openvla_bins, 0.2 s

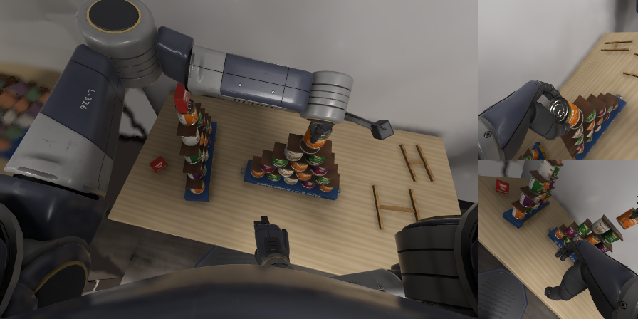R 58 226 569, 0 45 89, 0 -89 45, 68, tips 15 5 125, 24 88 125, 6 88 126, -10 40 66, -21 39 59. L 205 -76 550, 0 46 89, -54 75 -38, 49, tips 16 -14 124, 24 -79 125, 6 -78 125, -10 -43 56, -22 -42 51. Base. Head 0 63. Camera 812, 0 -45 -89

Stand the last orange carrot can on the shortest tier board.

128 128 128 128 128 128 181 128 128 128 128 128 128 128 128 128 128 128 128 128 128 128 127 131 132 130 129 130 91 128 128 128 127 128 128 128 128 128 128 128 128 128 128 128 128 128 128 128 128
